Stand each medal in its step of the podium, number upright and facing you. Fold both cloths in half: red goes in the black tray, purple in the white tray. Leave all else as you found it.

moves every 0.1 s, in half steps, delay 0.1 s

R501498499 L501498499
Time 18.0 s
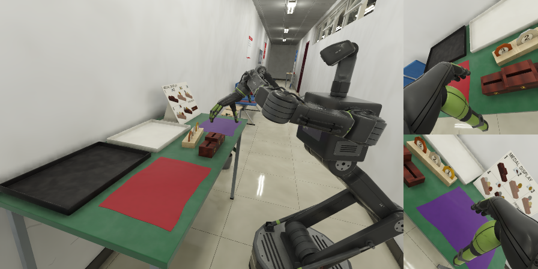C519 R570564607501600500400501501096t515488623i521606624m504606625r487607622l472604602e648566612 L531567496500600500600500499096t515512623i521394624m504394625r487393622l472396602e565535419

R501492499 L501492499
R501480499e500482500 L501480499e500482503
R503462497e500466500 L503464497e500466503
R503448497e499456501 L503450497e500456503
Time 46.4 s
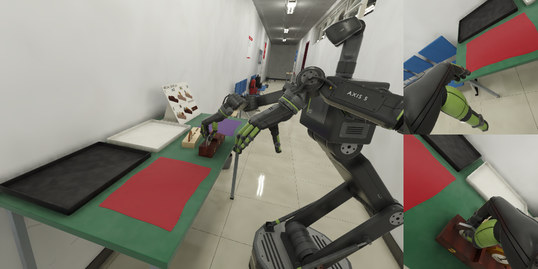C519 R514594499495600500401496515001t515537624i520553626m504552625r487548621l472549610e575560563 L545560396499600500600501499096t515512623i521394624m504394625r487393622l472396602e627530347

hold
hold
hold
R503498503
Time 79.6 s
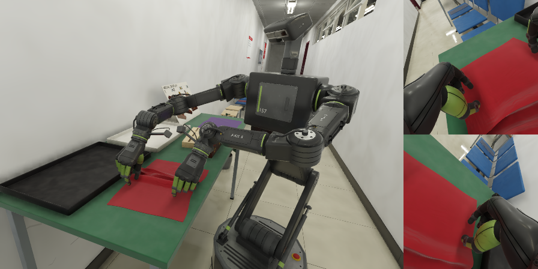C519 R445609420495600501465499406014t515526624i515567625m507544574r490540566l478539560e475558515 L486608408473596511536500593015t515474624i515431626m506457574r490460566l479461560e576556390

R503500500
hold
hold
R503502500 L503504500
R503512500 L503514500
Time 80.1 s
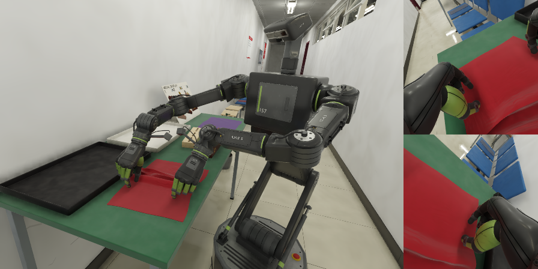C519 R445610419495600501465499406014t515526624i515567625m507544574r490540566l478539560e476559515 L485609408473596510536500593015t515474624i515431626m506457574r490460566l479461560e576557390

R504518501 L503520500
R501514501 L503514500
R501512501 L503512500t500501500i500501500
R501512501 Lt501496500i501506499m500500499l500500499
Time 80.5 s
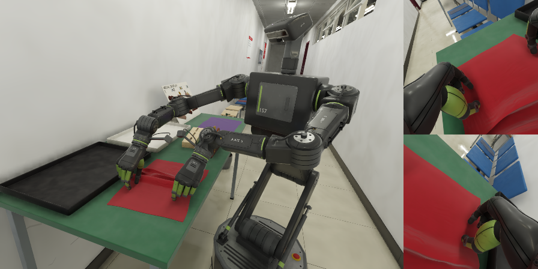C519 R445613419495600500465499406014t514526624i515567625m507544574r490540566l478539560e476560515 L486611408472596510536500593015t515474624i515431626m506457574r490460566l479461560e576558391

R501512499 L501510496t501490498i502511497m500500497r500500497l500500497
R500512494 L500510492t501486497i502516496l501500497
R497512489t502500501 L496510480i501510497m500500497r500500497
R494512483 L493508469t501490498i500504499m500500497r500500497l501499498
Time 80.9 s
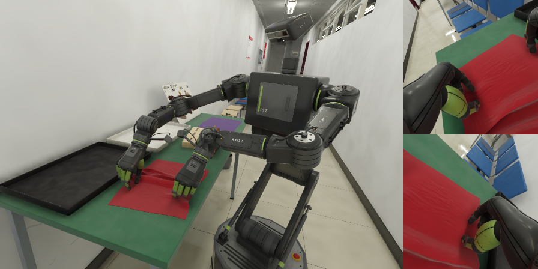C519 R445613419495600501464499407015t514525624i515567625m507544574r490540566l478539560e476560514 L486611408473596511536500593008t515472623i517441623m506457571r490460563l479461557e576558391

R493512478t502504500 L490508461t500495499i500498501m500500497l501500498
R492512473t502508499 L488508457t499499500i499496502m500500497r500500497l500500498
R492510471499500501500t501513498 L488508457t499499500i499495502m500500497l500500498
R491510468t502519498 L489510455t498504501i498489502m500500503r500500503l500500503
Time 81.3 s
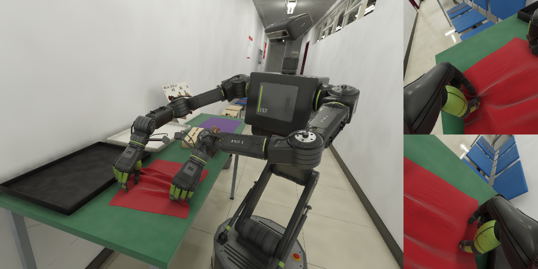C519 R443613416495600502464500407027t515513626i515567625m507544574r490540566l478539560e477560509 L483611403473596511536500593006t517471624i517443623m507457568r491460560l479460555e576558390

R491510468t502521497 L489510455l500501503
R493508472t502522497 L491510457t497496500i499494501
R495508476t503522496 L493510464t497489499m500500502r500500502l500500502
R496508483t503519496 L497512473t496486498m500500502r500500502l500500502
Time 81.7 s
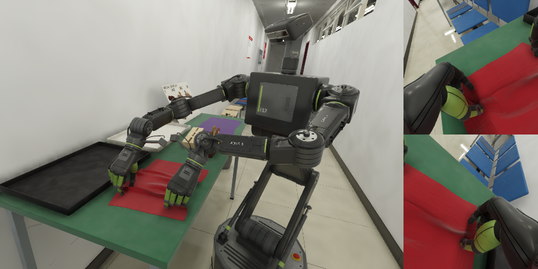C519 R442613410495600502464500407020t514521625i515567625m507544574r490540566l478539560e478559502 L481611396473595512536499593024t517485626i515434625m507457570r491460563l479461557e576557390

R498508487t503516496 L499512480t496482498i500498501m500500502
L501512484496498499500t496480497m500500502r499500502l500500501
Rt502508498 Lt496479497m500500502
Rt500501500 Lt497480496i500497500
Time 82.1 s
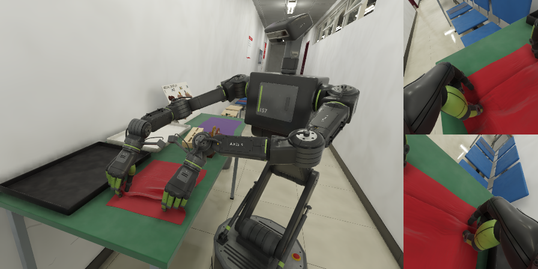C519 R441613408495600501464499407003t516537622i515565624m507544574r490540566l478539560e478559500 L480611393473595512536499593022t516482626i515434625m507457573r490460565l479461559e576557390

Rt500499501i499503502 Lt497480495i499497500
Rt500497501
Rt500495501i499505501
Rt500494501 Lt499495499i499495501
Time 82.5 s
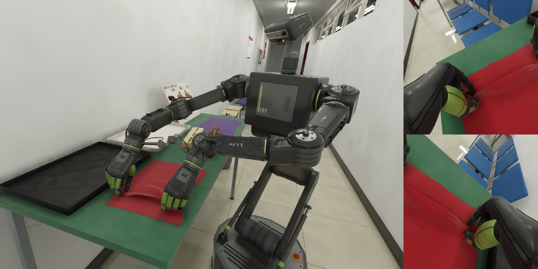C519 R441613408494600500464498407003t516536623i515563625m507544574r490540566l478539560e478559500 L479611392473596511536500593004t514465622i516436625m507457574r490460566l478461559e576557390

Rt500494501i500507501 Lt500500501i498493502
Rt500492502i500507502 L507508495t501503501i498491502
Rt500492502 Lt501506502
R503500503t500481501i500517500 L507502495t501517502i498480501
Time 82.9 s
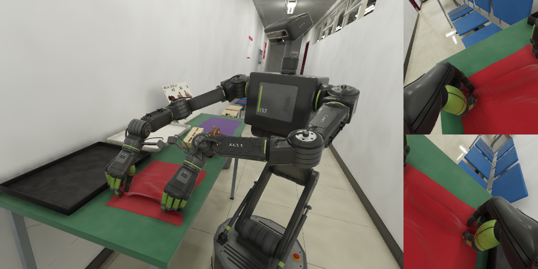C519 R441613407494600500464498407007t516532623i515566625m507544575r490540566l478539560e478559500 L479611392472596510536501593000t513462622i516437625m507457574r490460566l478461559e576557390

R503488503t500468500i500529498 L507488495t501531501i498466499
R503472506t500467499i500528497 L507472501t501533500i499465498
R506454514t500481498i500507499 L508458515t501519500i500481498
R513458528t499501500i499495501 L513462531t501504501i501504501
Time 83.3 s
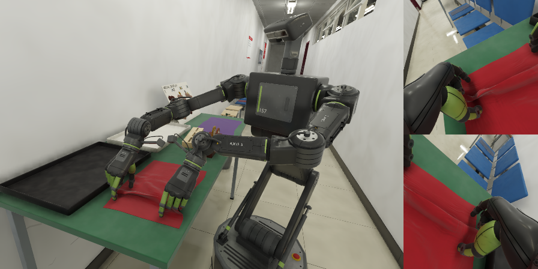C519 R441611407495600501464499407050t516503624i515593624m507544575r490540566l478539560e478558501 L480609392473596510535500593044t515490624i514406624m507457574r490460566l478461559e577556389

R516480545501498499500t499509501i499492501 L518482546499498499500t500497501i501512502
R520500553i500496501 L521500554500498497500i501511501e492502509
R518506554 L523508558t500498500e491506510
R517506550 L521506551i500502500e493510510
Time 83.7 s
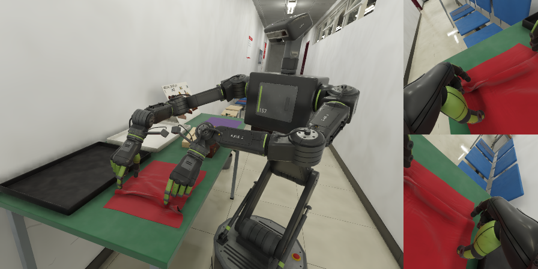C519 R443606416495600501465499406045t515506624i515587625m507544575r490540566l478539560e475557511 L483605401474596509535500594044t515494624i515412625m507457574r490460566l478461559e576555389

R516504542501498499500i500499500 L519506542499498499500t500499500e492510512
R513502528 L513502528e493506510
R508498512 L508500515e495502506
hold
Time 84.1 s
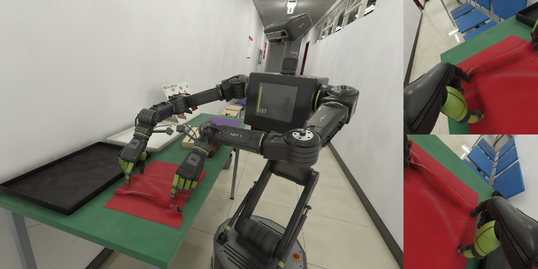C519 R446607425496600502466500406043t515507624i515586626m507544575r490540566l478539560e475558520 L486606410475596508534501594043t515493624i515414625m507457574r490460566l478461559e575557391

R501498499
L501498499
hold
R504502501 L502502504503500500500
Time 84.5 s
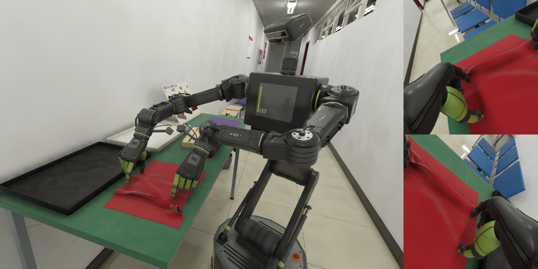C519 R446607425496600502466500406043t515507624i515586625m507544575r490540566l478539560e475558521 L487607410475596509534500594042t515493624i515414625m507457574r490460566l478461559e575557391

R504514501501500501500 L502512510
R503524503 L503520511
R503526503 L503524511501502501500
R503522503 L503520508
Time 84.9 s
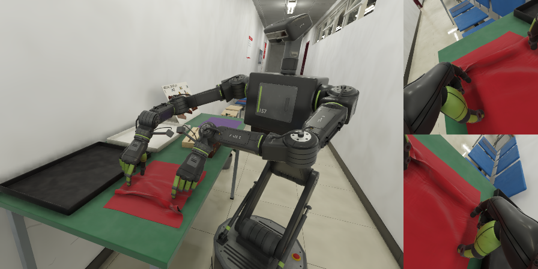C519 R446610426495600502466501406043t515507624i515586625m507544575r490540566l478539560e475559521 L487609412475596510534499594042t515493624i515414625m507457574r490460566l478461559e574558392

R504516501 L503514503501500501500
R504514501 L503514503
R503516500t501501500
R501516501
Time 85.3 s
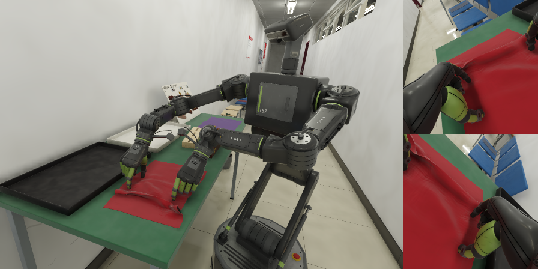C519 R446613426495600502466500406043t514507624i514586625m507544575r490540566l478539560e476560520 L487611413473596510534499594042t515492624i515413625m507457574r490460566l478461559e575560393

Ri501501500
Rt502502501 Lt500501500
hold
Rt503503501 Li500502500
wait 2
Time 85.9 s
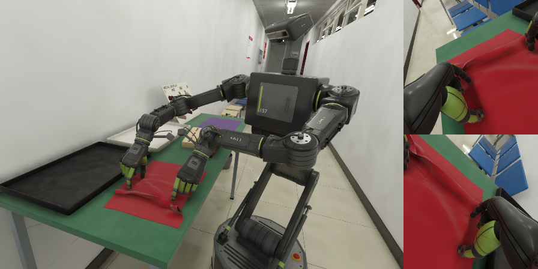C519 R446613426495600502466500406043t514506625i515586625m507544575r490540566l478539560e476560520 L486611413474596511534499594042t515492624i515413625m507457574r490460566l478461559e575560393

Rt503503500 Li500502501
R503516503503500500500i501502500
R503514503
Rt503503500
Lt501501500
R503516500t503503500 Lt500498500i500502500
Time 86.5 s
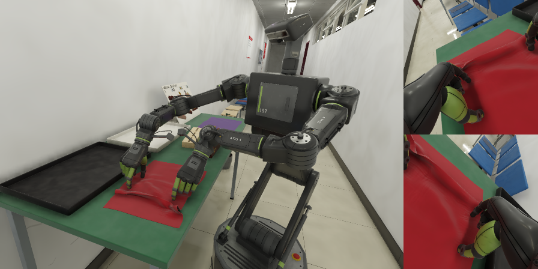C519 R446613426495600502466501406043t515507624i515586625m507544575r490540566l478539560e476560520 L486611413473596510534500594042t515492624i515413626m507457574r490460566l478461559e575560393

Lt501493500i501506500m500500498r500499498l501500498
Lt501491500i501508500m500500497r500500497
Lt501492500i501507500m500500497l501500497
Lt500494500i500506500m500500497r500500497
Ri500501501 Lt500496500i500505500m500500497r500500497l500500498
Rt501507500i500494500 Lt500491500i500509500r500499498l500499498
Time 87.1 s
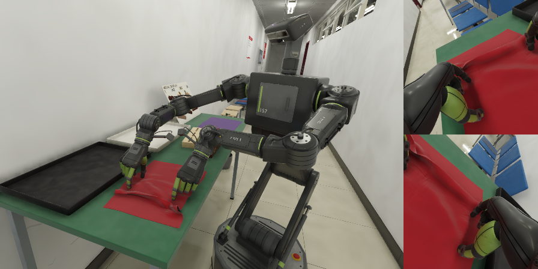C519 R446613426495600502466500406043t515507624i515586625m507544575r490540566l478539560e476560520 L487611413473596510534499594041t515491624i515413625m507457570r490460563l479461557e575560393

R504516504t501506500i500495500 L503514503t501483499i501518499m500499498r500499498
R505516507t500501500 L504514504t502474497i502526497m500500497r500499498l500499498
R505514507i500495500 L505514507t501475496i502526496m500500497r500499497l500499498
R505516510 L505514507t501476495i502522495m500500497l500499498
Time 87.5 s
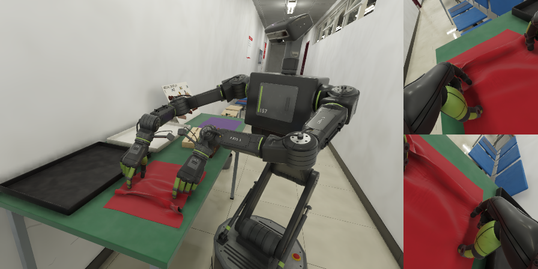C519 R446613426495600502466500406043t514507624i515586625m507544575r490540566l478539560e476560520 L487611413473596510534499594025t516481624i516425625m507456567r490459560l479460554e575560393

R506516511 L504512498t501478494i501513496r500499498l500499498
R505516510i501494500 L504510498t501480495i501509498m500499498r500499498
R505516510 L504510498t500484495i501508498
R505516513t502500500i501498500 L504508501t500489497i501507498r500499499
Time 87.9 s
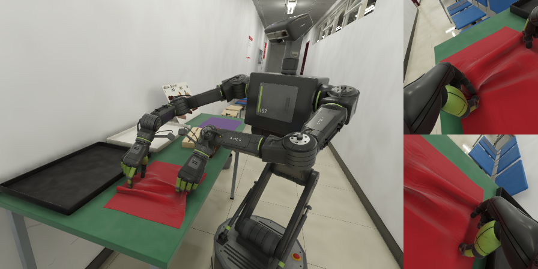C519 R447613426495600502466500406039t514510624i514585625m507544575r490540566l478539560e476560521 L487612415474596512535498594000t518461620i518447620m507456564r490458557l478459552e574561393

R506516514t502509500i502490500m500500499r500500499l501500499 L506508505t500490497i501508498
R506516514t502518499i502480499m500500497r500500497l501500497 L505510507t500490497
R506516514t503524496i503472496 L506512508t500489497i501510497
Rt503524496i503474496m500500497r500500497l501500497 L506514508t500488496i501512496
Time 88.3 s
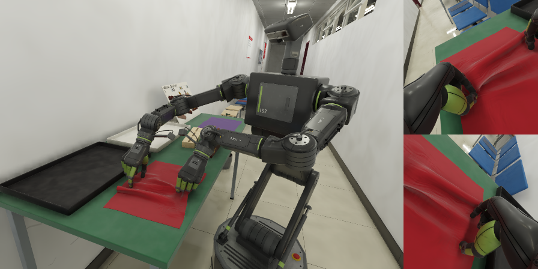C519 R447613428495600502466500406033t514515624i515581625m507544573r490540564l479539558e476560523 L487612415473596511534499594000t517457620i518448621m507455563r490457556l478458551e574561394

R505516507t502524495i502480495m500500497r500500497l501501497 L508514510i502513495
R503514503t503522495i501489497m500500497r500500497 L506516511t501487495i503514494l500500499
R503512503t503522495i501492498m500500497r500500497l500500498 L506516511i503515494
R503512503t503521495i501494499m500500497r500501497l500500498 L506516511
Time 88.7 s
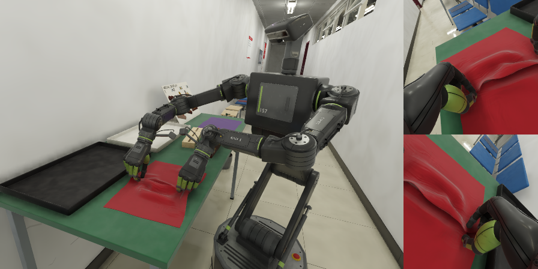C519 R448613430495600504466502406005t515528622i518553620m507544569r490540561l479540555e476560524 L488612416473596510534500594000t517456621i517446622m507455563r490457556l478458551e574561394

Rt503519495i501493498m500500497l500500498 L503514511
R503512500t503520494i501491497m500500497l500501498 L503514511t500487494i500516493
R503512500t503521493i501489496m500500497r499501499 L503514511
Rt503521493r499501499l500501499
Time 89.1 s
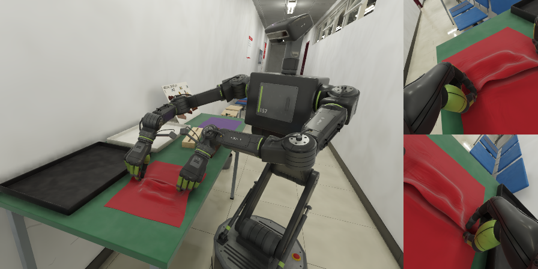C519 R448613431495600504466502406000t514533623i518553622m507544565r491541558l479540552e476560525 L488612417473596510534500594000t516455621i518446623m507455563r490457556l478459551e574561394

Rt503522493i501488495m500501498l500501499
Ri502487495r500501499
Rt504522492
Rt504523492i503486494r500502499l500501500
Ri503485493
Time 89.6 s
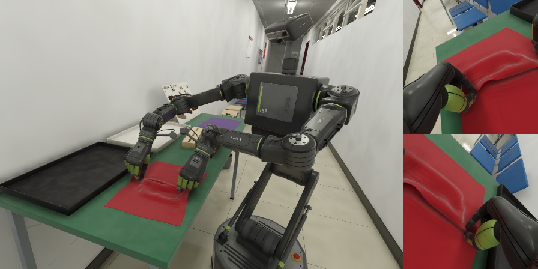C519 R448613430495600503466501406000t513534623i517552623m507545562r490542556l478541551e476560525 L488612417473596510534500594000t515455621i517446623m507455563r490457556l478459551e574561394

R501512501501500499500
Rt504515494
hold
R499510504t506514495i502490496 Lt502489495i502515494
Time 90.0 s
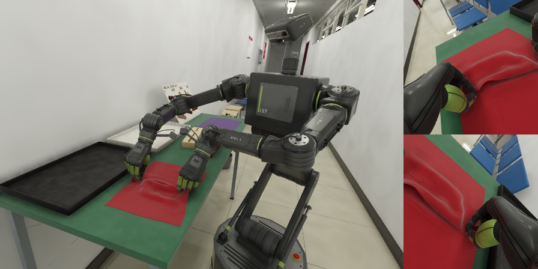C519 R449613430496600503466501406000t511543621i518549621m507545562r490543556l478542551e476560525 L488612417473596510534500594000t515455621i517446623m507455563r490457556l478459551e574561394

R499506504t506513495i502491496 L506512508t502490496i502513495
R500504503t505512496 L507510507
R503502503i499492496 L506508505t501491496i502513495
R503500503t505511496i499493497 L506506505t502491497
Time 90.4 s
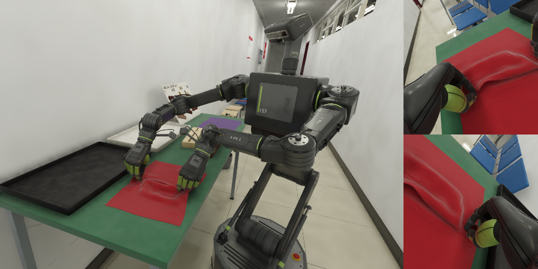C519 R448613430496600503466502406000t512543622i520548622m507545562r490543556l478542551e476560525 L488611417473596510534500594000t515455621i517446623m507455563r490457556l478459551e574561394

L506504505i502512496
R502498504 L506502505
R502494504 L506500505t501491496i502512495
R501490501 L504496504t500504503i499495502m500501508r500502507l501502507
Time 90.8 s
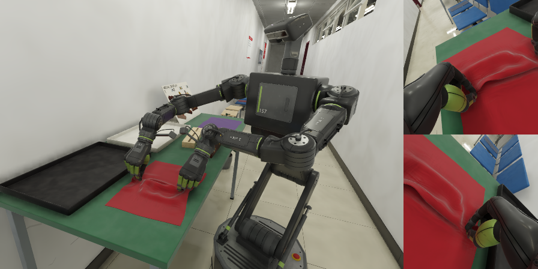C519 R448613430496600504466502406000t511543622i518549622m507545562r490543556l478542551e476560525 L488611417474596511534499594000t516456622i517446624m507455563r490457556l478459551e574561394

R501488501t506511497 L503494503t500503503m499501511r500503510l501502509
R503492500 Lt500501502r500502508
Lt500496500
R503498500t506511496 Lt500495500
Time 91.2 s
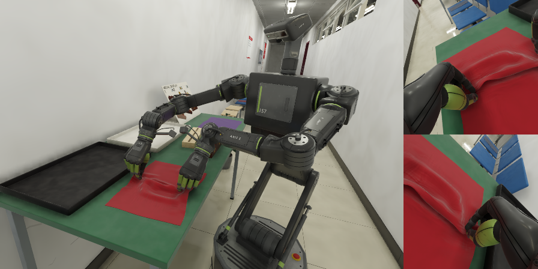C519 R448612431496600504466502406000t510543622i518550623m507545562r490543556l478542551e476559525 L488611418474596511534499594000t515458625i516442626m506457574r490460566l479461559e574561394

R503496500 L503496497499500501500t500496500
R504494498499500501500 L500492494t500498499i500505499
R504492498 L500490494497498503500t501492496i502513496m500500498r500499498l500500498
R503492500 L500490497t501484494i503520493m500500497r500500497
